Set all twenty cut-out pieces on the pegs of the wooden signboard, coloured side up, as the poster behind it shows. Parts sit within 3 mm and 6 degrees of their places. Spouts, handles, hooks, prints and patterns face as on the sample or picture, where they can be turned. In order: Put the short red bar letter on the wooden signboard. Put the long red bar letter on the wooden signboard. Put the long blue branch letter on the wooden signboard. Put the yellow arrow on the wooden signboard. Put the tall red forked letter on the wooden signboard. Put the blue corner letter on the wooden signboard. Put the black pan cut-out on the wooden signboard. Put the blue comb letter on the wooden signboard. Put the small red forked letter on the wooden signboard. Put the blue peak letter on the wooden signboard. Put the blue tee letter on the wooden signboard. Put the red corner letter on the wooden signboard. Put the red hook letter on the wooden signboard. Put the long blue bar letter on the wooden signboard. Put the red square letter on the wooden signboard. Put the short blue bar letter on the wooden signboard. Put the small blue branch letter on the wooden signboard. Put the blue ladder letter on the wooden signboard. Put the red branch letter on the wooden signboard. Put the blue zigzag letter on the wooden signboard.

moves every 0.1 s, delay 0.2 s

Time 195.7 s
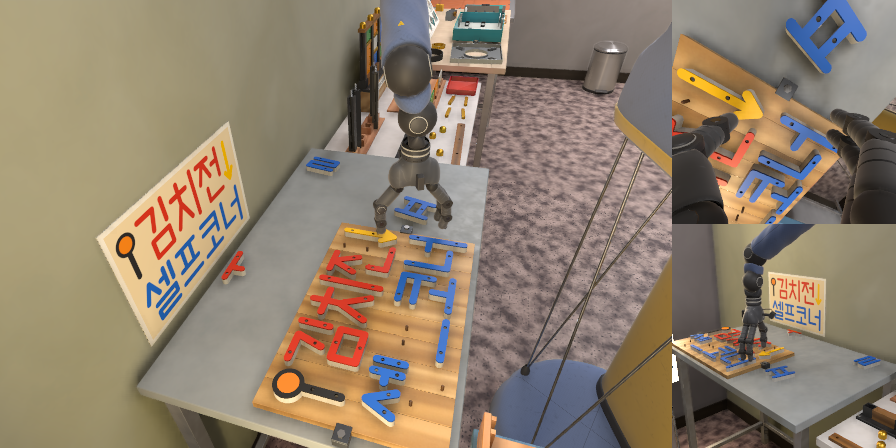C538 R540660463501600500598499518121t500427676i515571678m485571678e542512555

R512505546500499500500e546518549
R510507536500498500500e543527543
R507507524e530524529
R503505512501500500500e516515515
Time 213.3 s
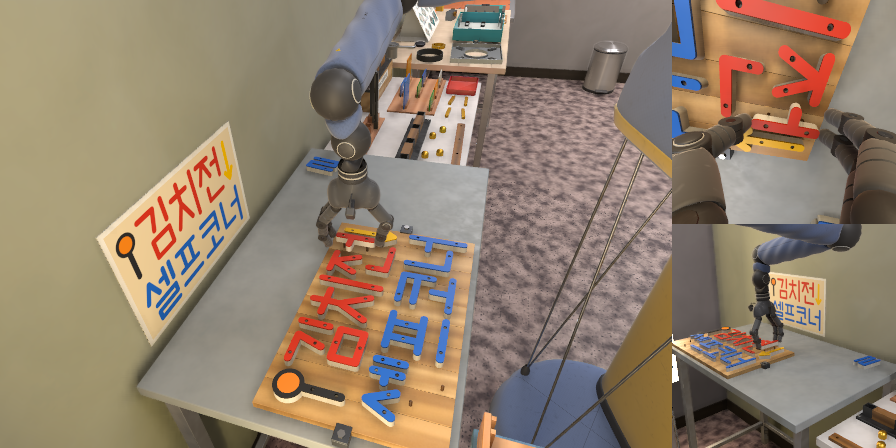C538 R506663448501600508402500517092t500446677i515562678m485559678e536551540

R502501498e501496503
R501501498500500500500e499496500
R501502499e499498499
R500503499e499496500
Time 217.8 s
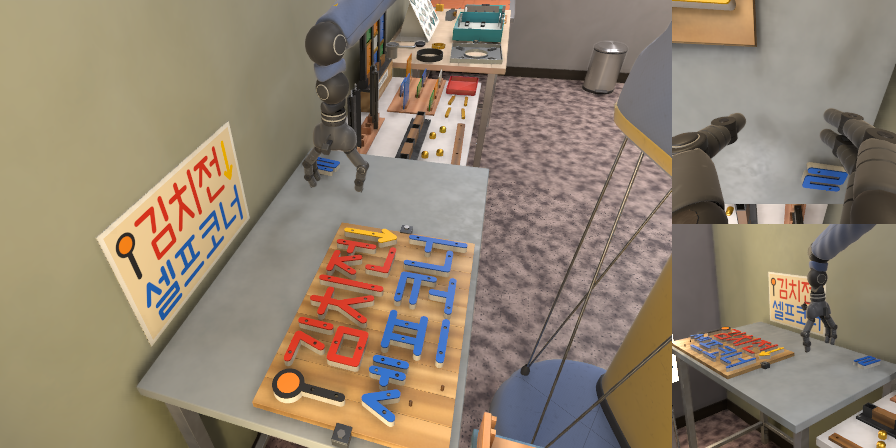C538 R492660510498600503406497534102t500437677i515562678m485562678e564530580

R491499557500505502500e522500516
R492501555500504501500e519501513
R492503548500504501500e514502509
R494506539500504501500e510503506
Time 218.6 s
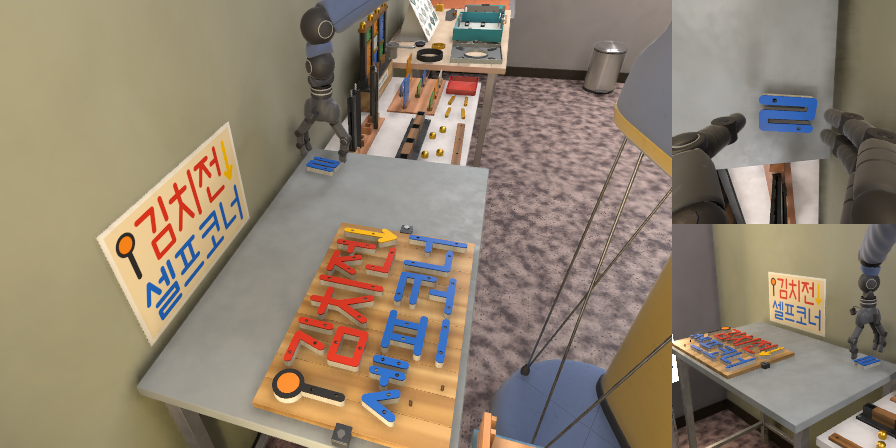C538 R484664551496600501411496545102t500437677i515562678m485562678e577530590

R501498499
hold
R501499499
R501503499
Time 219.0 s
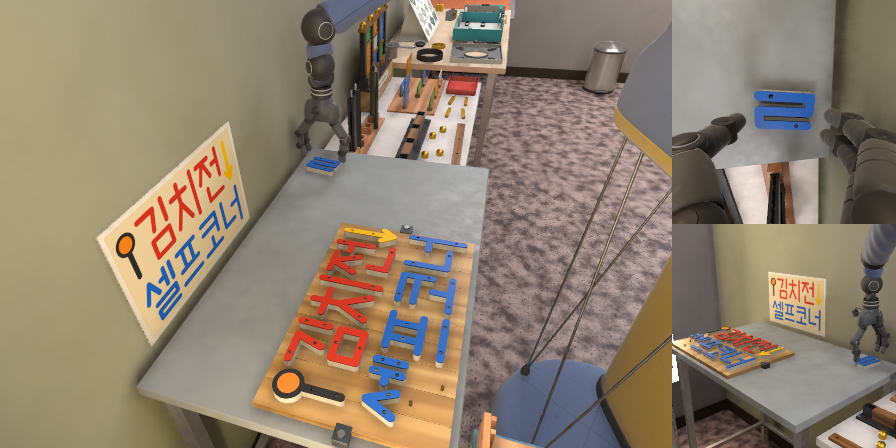C538 R484664552496600501411496545102t500437677i515562678m485562678e578530590

R501508500501500500500
R501512500
R501513499
R501510499
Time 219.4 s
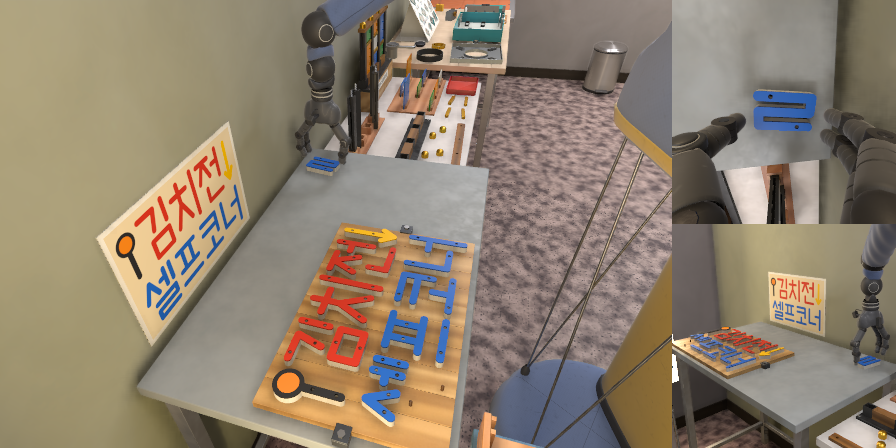C538 R484667552496600502411496545102t500437677i515562678m485562678e576532589

R501506499
hold
hold
hold
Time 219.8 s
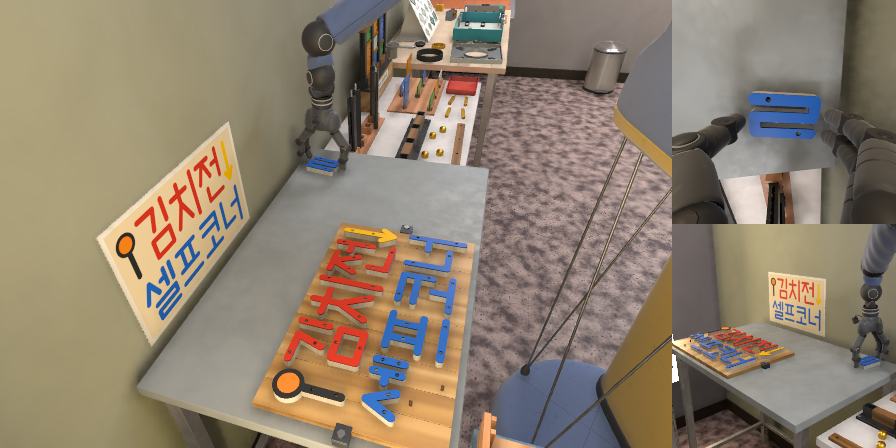C538 R484672552496600502411496545102t500437677i515562678m485562678e576534588

hold
Rt500504500i500496500m500496500
Rt500512500i500488500m500488500
Ri500488500m500488500
Ri500488500m500488500
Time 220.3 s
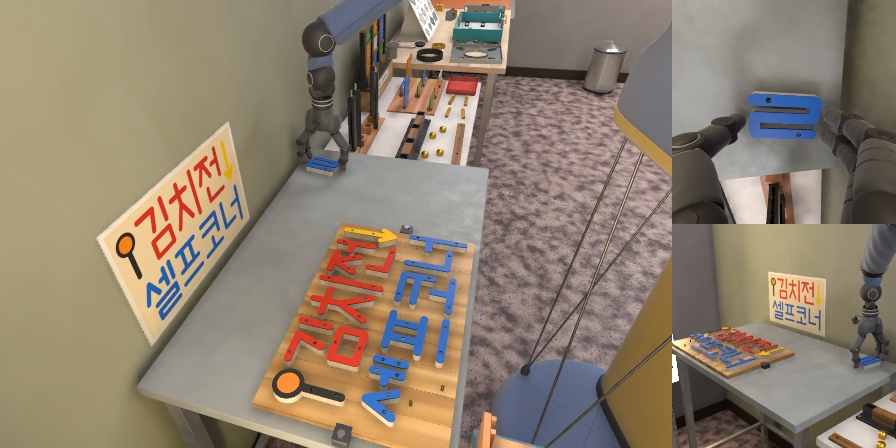C538 R484671552496600502411496545098t500439677i515560678m485560678e576534588

Rt500499500i500498500m500498500
Rt500506500i500495500m500495500
R501497499t500513499i500492499m500492499
R501490499
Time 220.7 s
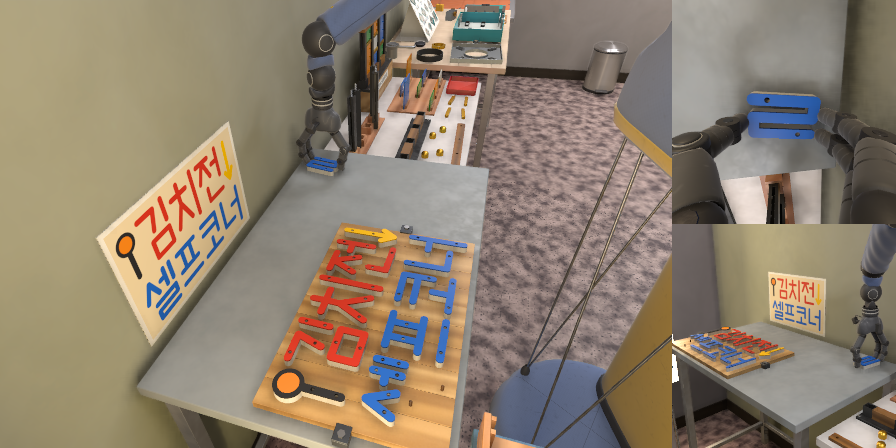C538 R484671552496600502411496545090t500441677i515554678m485554678e576534588

R501481497t500516499i500488499m500488499
R502474490500498500500e500490501
R505473480500495500500e498487500
R508478465500492500500
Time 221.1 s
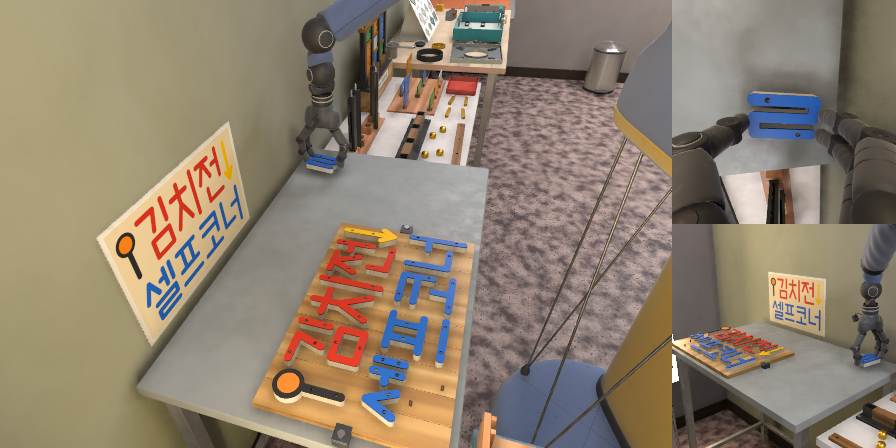C538 R484666551496600502411495545087t500444677i515553678m485553678e577531590

R510485453500489500500
R511491445500486499500
R512497441500485499500e480502486
R512499438500485500500e478501484
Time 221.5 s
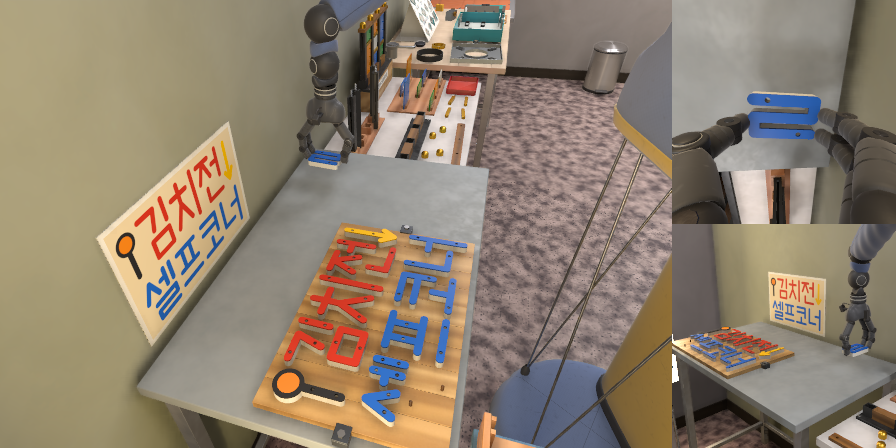C538 R488658532495600501404495529087t500444677i515553678m485553678e574528588

R512499439500485500500e476501482
R513499439500485499500e474502480
R513498439500485500500e474505478
R513498439499485500500e475504478
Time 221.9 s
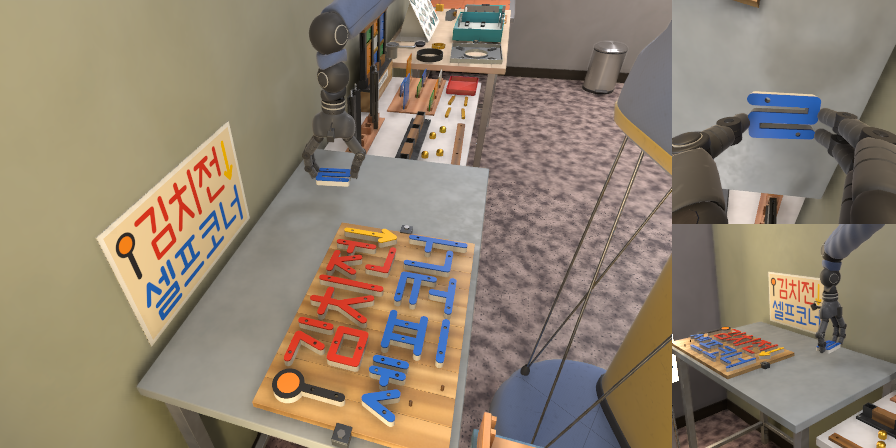C538 R495659506495600501400495506087t500444677i515553678m485553678e564528579

R513499439499485499500e473504475
R513499440500485499500e471505471
R512497439500485500500e471503469
R513499439500485500500e471506466
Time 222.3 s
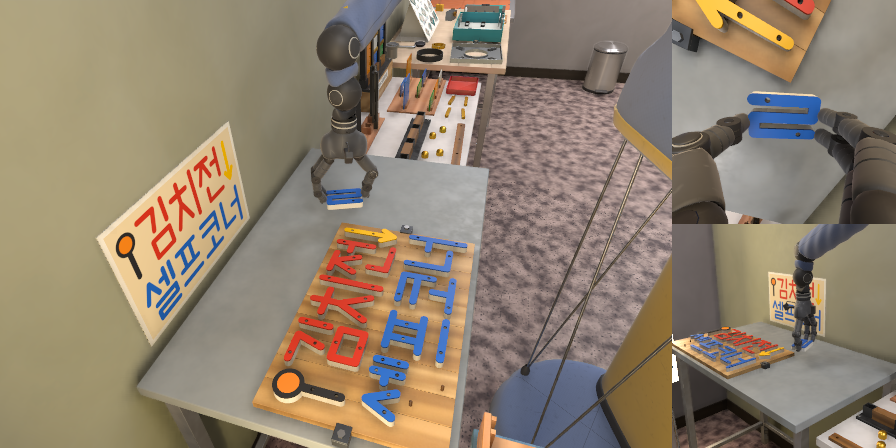C538 R501658479496600499402495483087t500444677i515553678m485553678e551529567

R512499439500485500500e471506464
R512499439499485500500e472504462
R513499439499485500500e473504460
R513498439500486500500e473505456
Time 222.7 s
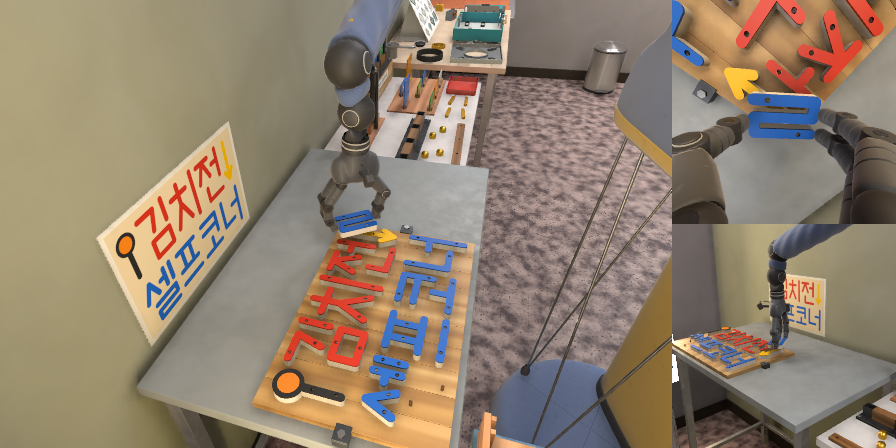C538 R506659456496600499407495463087t500444677i515553678m485553678e538531549

R513498439500486500500e474505453
R512499439499485500500
R512499440499485499500
R513499440500485500500e480506448
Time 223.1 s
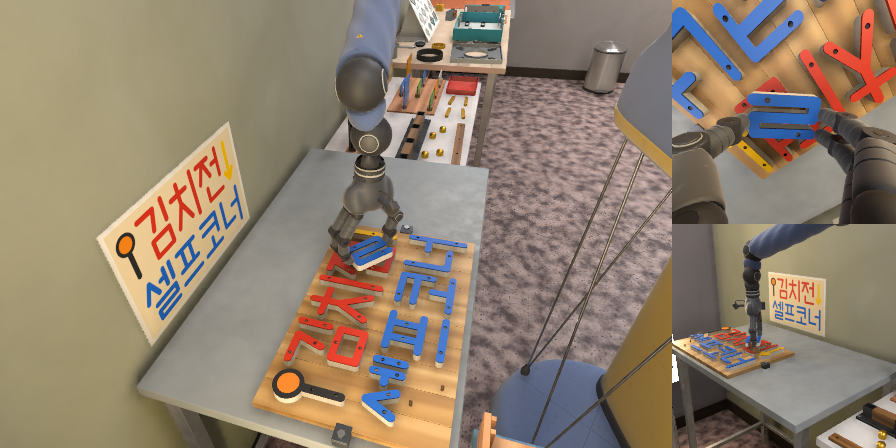C538 R512658429496600498418495443087t500444677i515553678m485553678e527533528

R513498439500485500500e481501445
R512498439500485500500e484502445
R512499439499485500500e487503445
R513499439499485500500e490505445
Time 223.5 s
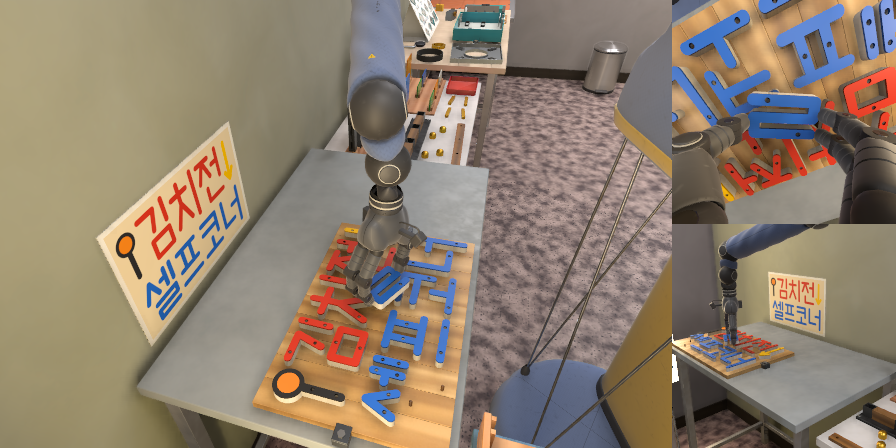C538 R519659400497600497435496424087t500444677i515553678m485553678e520534503

R513498440500485501500e492504444
R513499441500485501500e495505444
R512502443499486500500e498506445
R510504450499488500500e500505453
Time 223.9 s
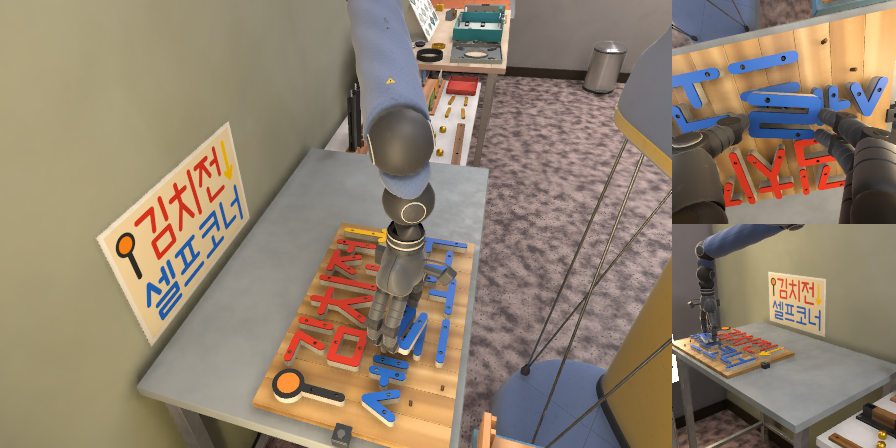C538 R525659377498600497452496412087t500444677i515553678m485553678e517535477

R509507459499490500500
R507507473499493500500
R504506486
R502503494500499501500
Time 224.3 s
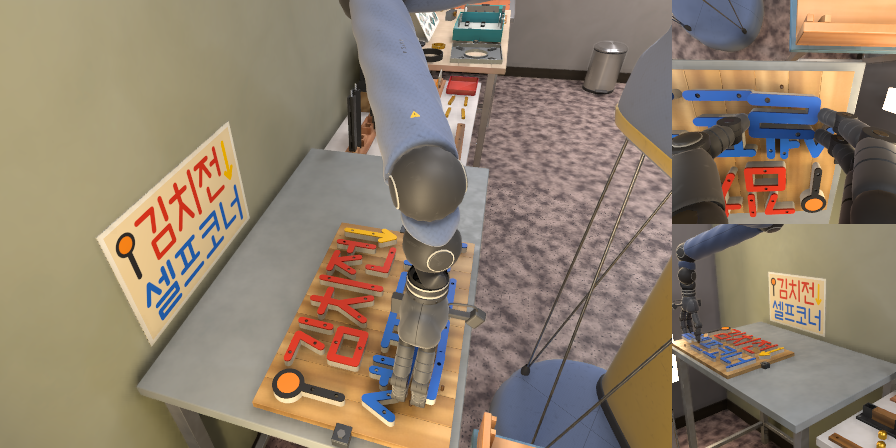C538 R529661357499600496468496405087t500444677i515553678m485553678e518537460

hold
hold
R501499500
hold
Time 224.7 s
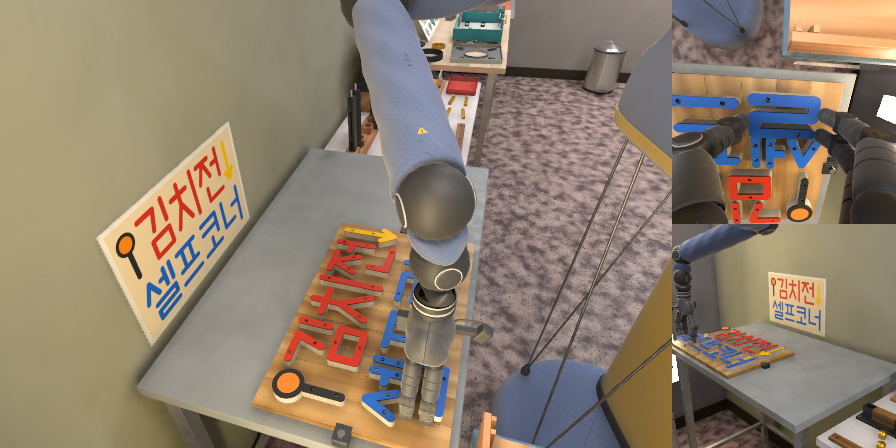C538 R530663354499600496469496405087t500444677i515553678m485553678e518538458

hold
R501499500
hold
R501499500
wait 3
R501500499500500499500
R501502499
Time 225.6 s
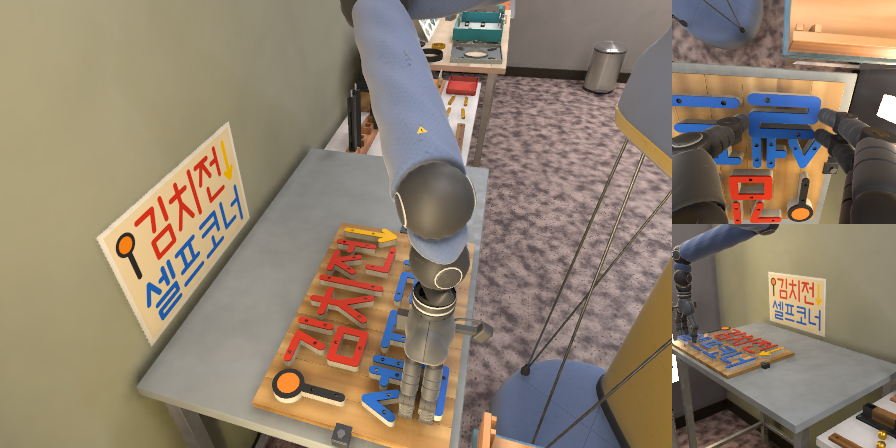C538 R530663355499600496469496405087t500444677i515553678m485553678e518538458

R501503499
R501503499
R501504500
R501505500
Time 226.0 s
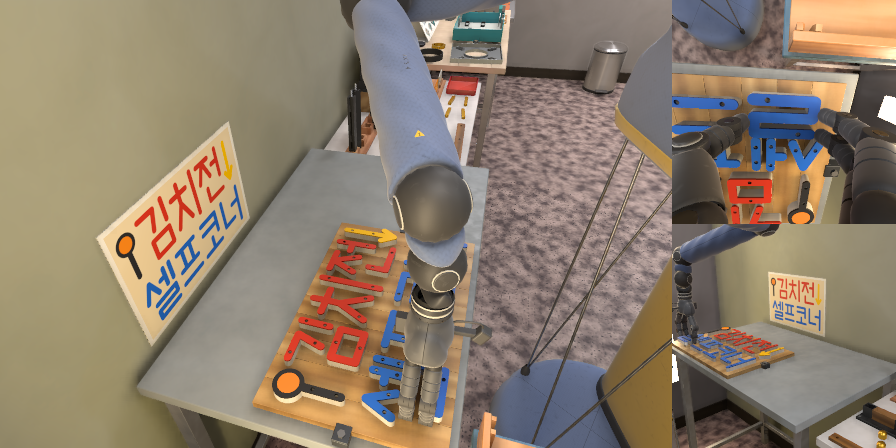C538 R530665354500600496469496405087t500444677i515553678m485553678e518540458

R501505499
R501504499
R501503499
R501503499
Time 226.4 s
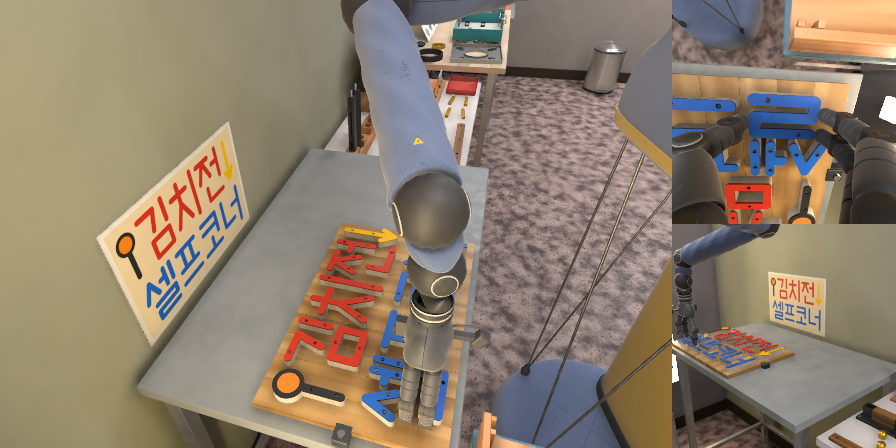C538 R530667355500600496469496405087t500444677i515553678m485553678e518541458

hold
R501501500
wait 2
R501499499
hold
